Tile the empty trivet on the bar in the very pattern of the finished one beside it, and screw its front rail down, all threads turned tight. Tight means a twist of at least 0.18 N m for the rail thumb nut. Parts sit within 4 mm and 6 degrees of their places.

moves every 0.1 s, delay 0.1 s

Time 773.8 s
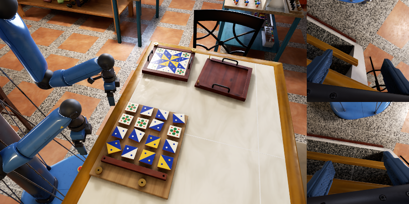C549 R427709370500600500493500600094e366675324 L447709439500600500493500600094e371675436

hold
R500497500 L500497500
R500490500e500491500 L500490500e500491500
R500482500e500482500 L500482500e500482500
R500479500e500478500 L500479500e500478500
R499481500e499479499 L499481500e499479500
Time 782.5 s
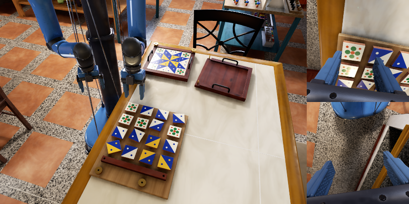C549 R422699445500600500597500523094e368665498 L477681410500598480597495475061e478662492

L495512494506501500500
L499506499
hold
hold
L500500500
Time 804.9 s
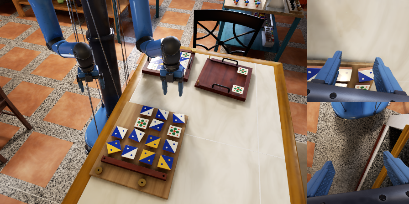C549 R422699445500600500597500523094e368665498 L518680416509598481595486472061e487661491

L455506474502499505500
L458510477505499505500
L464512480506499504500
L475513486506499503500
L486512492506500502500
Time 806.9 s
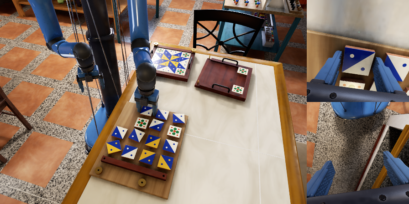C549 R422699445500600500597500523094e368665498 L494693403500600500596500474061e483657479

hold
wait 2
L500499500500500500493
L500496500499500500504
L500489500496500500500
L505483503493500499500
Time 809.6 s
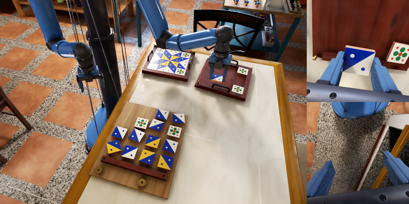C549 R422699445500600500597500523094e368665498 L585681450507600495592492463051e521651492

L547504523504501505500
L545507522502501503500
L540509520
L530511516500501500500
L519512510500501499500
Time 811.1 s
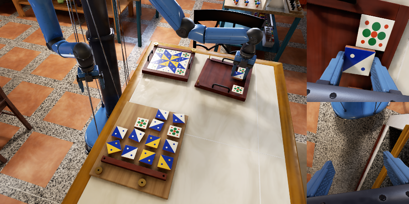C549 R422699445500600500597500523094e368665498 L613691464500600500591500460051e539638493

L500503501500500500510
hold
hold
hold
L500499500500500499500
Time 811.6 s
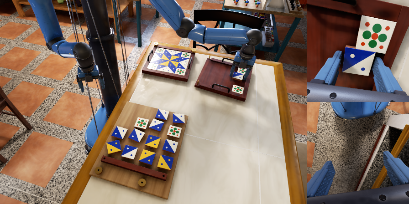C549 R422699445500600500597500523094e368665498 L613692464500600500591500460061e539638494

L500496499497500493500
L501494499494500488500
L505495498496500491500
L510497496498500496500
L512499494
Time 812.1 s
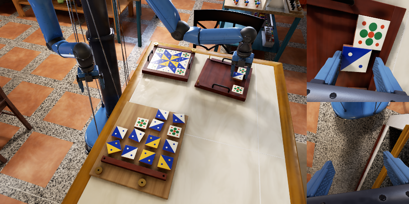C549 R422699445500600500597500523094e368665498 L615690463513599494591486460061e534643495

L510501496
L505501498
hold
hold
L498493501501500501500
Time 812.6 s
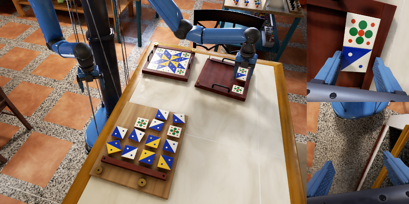C549 R422699445500600500597500523094e368665498 L618690462512599494591486460061e536641495

L496487500502500502500
L488484494501500502500
L478483487
L466485480500499501500
L458488475
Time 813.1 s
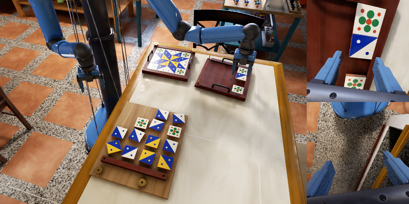C549 R422699445500600500597500523094e368665498 L608682457510599495591489461061e532643492

L454492473501499502500
L453495472501498502500
L453498472
L454500472500499501500
L455500472498498500500
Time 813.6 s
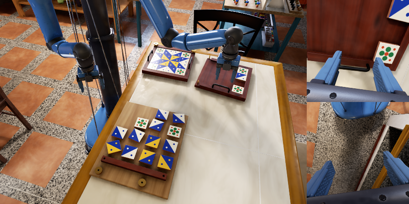C549 R422699445500600500597500523094e368665498 L583680442509600497592491463061e518651488

L454500473496498498500
L453500473496499498500
L454499472496499499500
L454499472497498500500
L454501472497498501500
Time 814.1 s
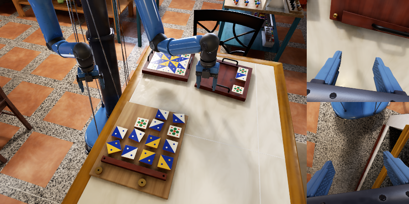C549 R422699445500600500597500523094e368665498 L558680426512599491593486467061e504656487

L455501472497499502500
L455500473498499503500
L454500472498499503500
L454502472499499503500
L454504473501498504500
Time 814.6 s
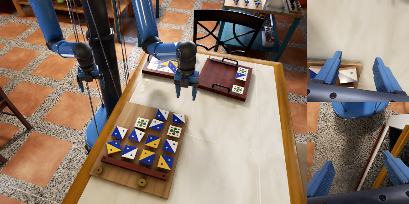C549 R422699445500600500597500523094e368665498 L535680412509599487594488469061e497657484

L455506473503498505500
L459509475505499505500
L465512478506500504500
L475513485506500503500
L486511492505499502500
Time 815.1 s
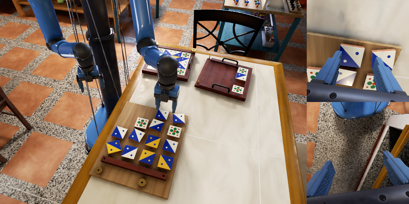C549 R422699445500600500597500523094e368665498 L513686398501600497596498471061e491653473

L494506497503499502500
L498502500501500501500
hold
hold
L501505501
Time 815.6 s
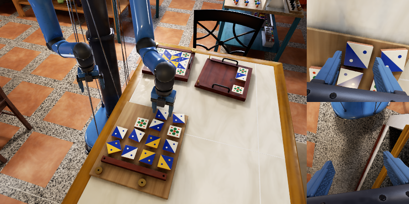C549 R422699445500600500597500523094e368665498 L511688397500600500596500472061e491652471

L501511501
L500513501
L500510501
L500506501
hold
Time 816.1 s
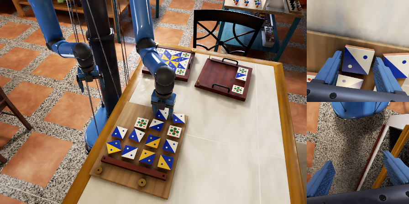C549 R422699445500600500597500523094e368665498 L511693398500600500596500472061e491653472

hold
L500499500500500500484
hold
hold
hold
hold
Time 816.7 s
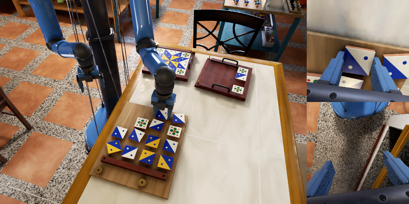C549 R422699445500600500597500523094e368665498 L511693398500600500596500472051e491653472

hold
L499499500500500500493
L499492500500500500504
L502485501499500500500
L510481506497500499500
L520479512494500497500
L532481519493501496500
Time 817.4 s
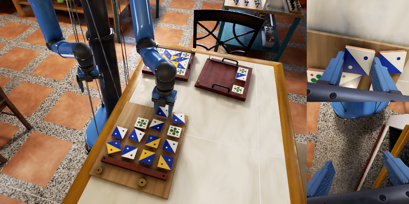C549 R422699445500600500597500523094e368665498 L514686399501600497596498472051e492654475

L542485523494501496500
L546490526496501496500
L547494526498502496500
L547497526500502496500
L547498526502501496500
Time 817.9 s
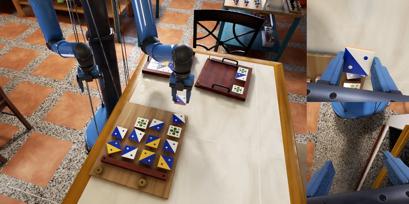C549 R422699445500600500597500523094e368665498 L537680412508599488594489469051e498656483

L546499526503501497500
L547499526504502498500
L547499526505502498500
L547500526505501499500
L547500526505501500500
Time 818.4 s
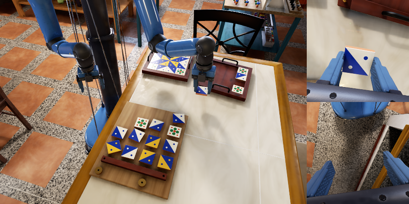C549 R422699445500600500597500523094e368665498 L563680427511599495593487465051e509654485

L547499526506502501500
L547499526507502503500
L546499526507501504500
L546500526506501504500
L546502526504502503500
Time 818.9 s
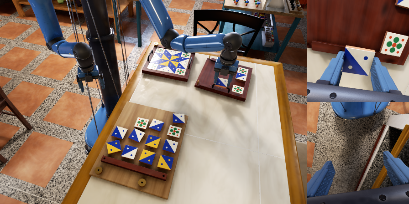C549 R422699445500600500597500523094e368665498 L589680442506600506592497462051e526644483

L542507524502502501500
L535512520501501499500
L523515513501500499500
L512514506
L504508502
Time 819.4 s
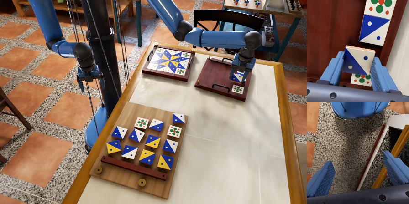C549 R422699445500600500597500523094e368665498 L607685452503600509592501460051e535638485

L500502500
hold
hold
L500503500500501500500
L500507500
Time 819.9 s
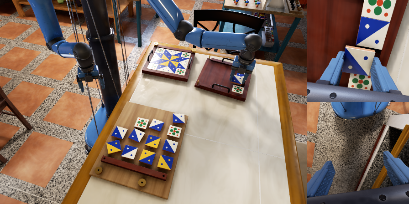C549 R422699445500600500597500523094e368665498 L608688452504599510592500460051e536637485

L499506499
L499502498499500500500
L499502498495500502500
L499504500491500504500
L499505500493500503500
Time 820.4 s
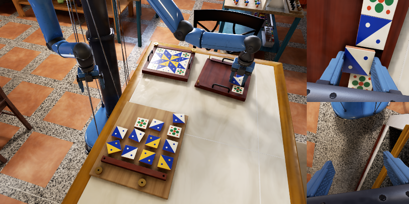C549 R422699445500600500597500523094e368665498 L607690452502600504591500459051e536638487

L500504500497500501510
hold
hold
hold
hold
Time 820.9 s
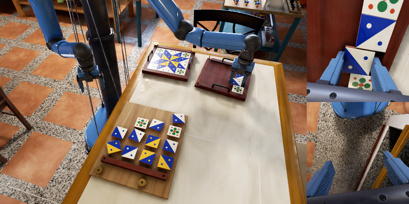C549 R422699445500600500597500523094e368665498 L607692452500600500591500459056e536638488

hold
L500500500500500499500
L501497500497500493500
L501494499494500488500
L505495498496500491500
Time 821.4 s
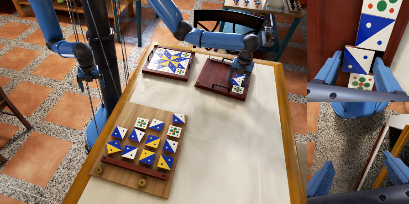C549 R422699445500600500597500523094e368665498 L608691452507600497591492459061e531643490

L510497495
L512499495
L509501496
L505501498
hold
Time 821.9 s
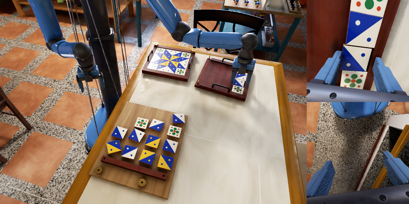C549 R422699445500600500597500523094e368665498 L612690450512599495590487460061e534641489

hold
hold
hold
L499494501500500501500
L496488500501500502500
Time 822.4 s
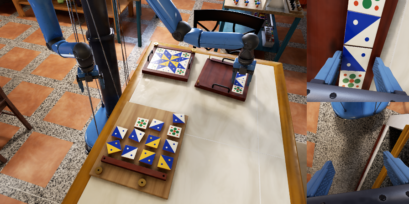C549 R422699445500600500597500523094e368665498 L612690450512599495591487460061e534640489

L488484494501503502500
L478483486501507501500
L468485478502512501500
L460488472503516501500
L456492470502518501500
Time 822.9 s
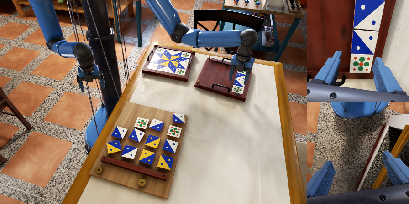C549 R422699445500600500597500523094e368665498 L601682443509600496585490447061e528643485

L455495470502518501500
L456497470502518501500
L456499470502518502500
L456500470502518502500
L456499470502518501500
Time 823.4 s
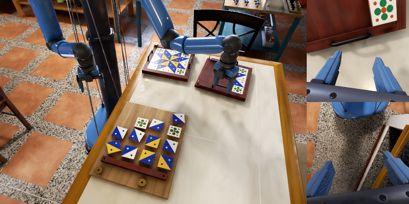C549 R422699445500600500597500523094e368665498 L577680426506600498562494422061e517647479

L455500469501518501500
L455500469500518501500
L456501470501518501500
L456502470501518502500
L457504470501517502500
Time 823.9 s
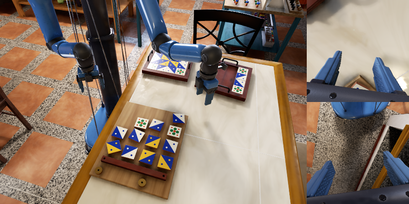C549 R422699445500600500597500523094e368665498 L552680408504600498531497405061e507648472

L457507471501517502500
L460510473501518502500
L466511476501517502500
L476512484501513501500
L486512491500508501500
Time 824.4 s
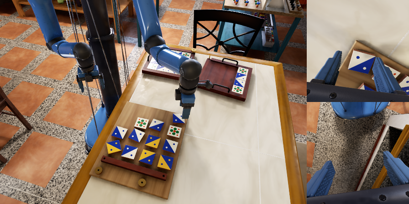C549 R422699445500600500597500523094e368665498 L531685394501600500500500400061e500645465

L495507497
hold
L500500500500500500500
L500500500
hold
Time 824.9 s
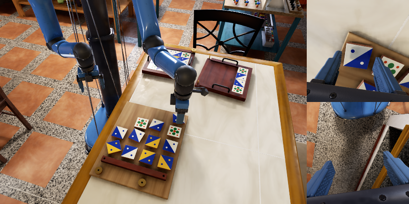C549 R422699445500600500597500523094e368665498 L529688392500600500495500400061e500645464

L500500500
L500505501
L500511502
L500512501
L500510500
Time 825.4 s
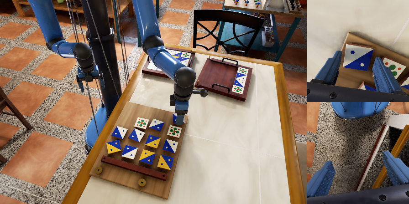C549 R422699445500600500597500523094e368665498 L529691393500600500495500400061e499646465

L500506500
hold
hold
L500499500500500500484
hold
hold
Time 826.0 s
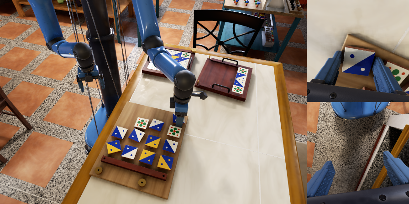C549 R422699445500600500597500523094e368665498 L529693392500600500495500400061e499646465

hold
hold
hold
L500498500
L500492501500500500493
L501485502500500500504
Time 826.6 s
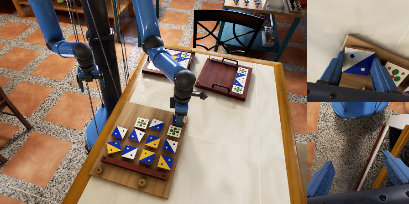C549 R422699445500600500597500523094e368665498 L529692392500600500495500400051e499646465

L506481508500499500500
L514480516499497500500
L523483526497494499500
L530486534496491498500
L533491539495488497500
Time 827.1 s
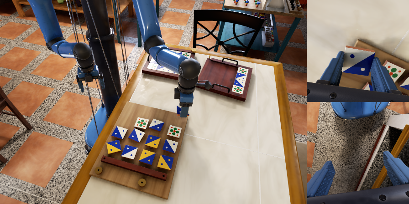C549 R422699445500600500597500523094e368665498 L537683401501600497501497400051e502650472

L534494539494485497500
L534496538495484497500
L534497538497484498500
L533499538498483499500
L534500538499483499500
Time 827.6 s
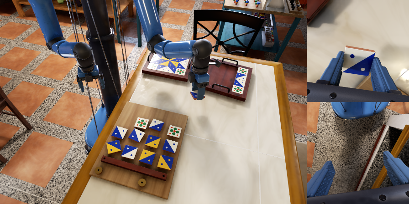C549 R422699445500600500597500523094e368665498 L555680423508599489529487405051e505656486

L534500538500483499500
L534500538500483500500
L534500538500483500500
L533500538500483500500
L533499538500483501500
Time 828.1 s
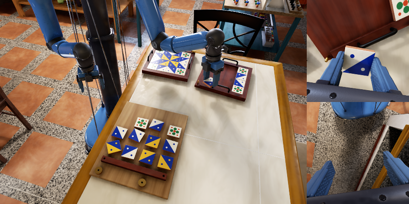C549 R422699445500600500597500523094e368665498 L572681442511599491556486418051e509656492

L534500538500483502500
L534501538501483502500
L533502538502483503500
L534504538503484505500
L533506538503485506500
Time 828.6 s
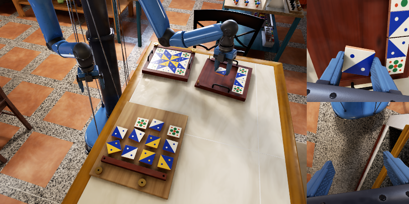C549 R422699445500600500597500523094e368665498 L592681465508600496582491443051e522652498

L530508534502487506500
L526510529502490504500
L517511520501494502500
L509510511500497500500
L503506504
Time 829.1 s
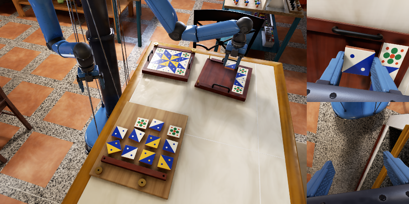C549 R422699445500600500597500523094e368665498 L605686480500600500591500458051e531647502

L500501501
hold
hold
L500504501500499501500
L501508501
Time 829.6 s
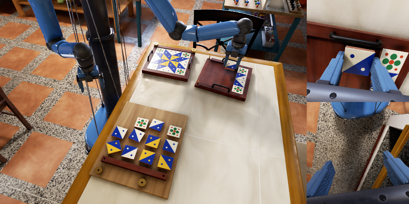C549 R422699445500600500597500523094e368665498 L606688481500600500591500459051e531647502

L501507502
L501505502
L500504501
L500503500500500500510
hold
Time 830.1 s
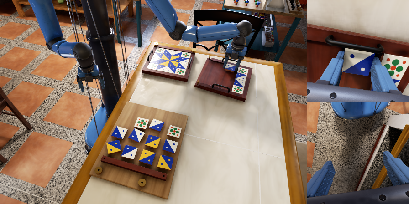C549 R422699445500600500597500523094e368665498 L606692482499600500592500460051e531647503

hold
hold
L499499500500500498500
L499496500497500492500
L500494499495500488500
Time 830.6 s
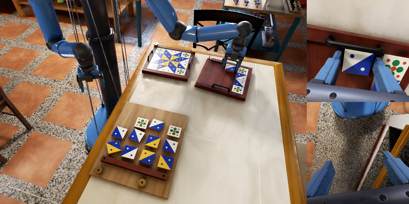C549 R422699445500600500597500523094e368665498 L606692481502600499592498460061e528649504

L506495497496500491500
L511498495
L512500495
L509500496
L504495499501500501500
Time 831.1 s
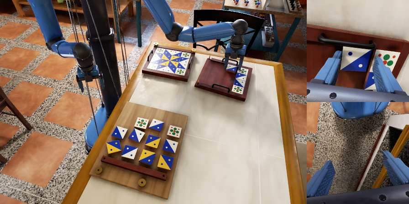C549 R422699445500600500597500523094e368665498 L610690480512599494591486460061e528649503

L499487501501500503500
L497476501503500507500
L498469501505500511500
L500478500504500508500
hold
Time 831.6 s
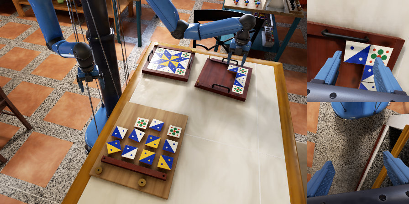C549 R422699445500600500597500523094e368665498 L610679480501600500592499460061e536642501

hold
hold
hold
hold
L499500501
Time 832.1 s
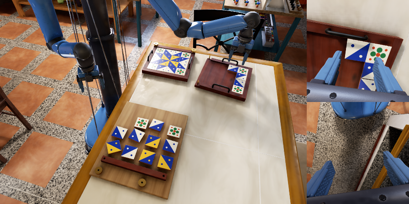C549 R422699445500600500597500523094e368665498 L610679480500600500592500460061e536642501

hold
hold
hold
B502498500
B508491500
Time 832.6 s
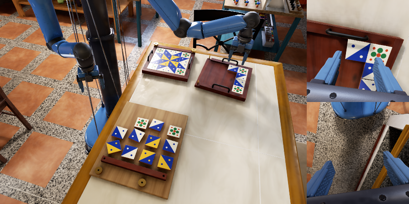C549 R422699445500600500597500523094e368665498 L610679480500600500592500460061e536643500

B516482500
B523474499
B529467499
B533462499
B535461499
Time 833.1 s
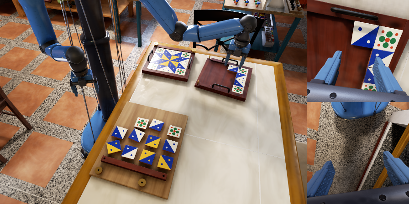C549 R412699431500600500597500523094e356665482 L601680466500600500592500460061e525643484

B534462499
B530466500
B525471500
B519478500
B512486500
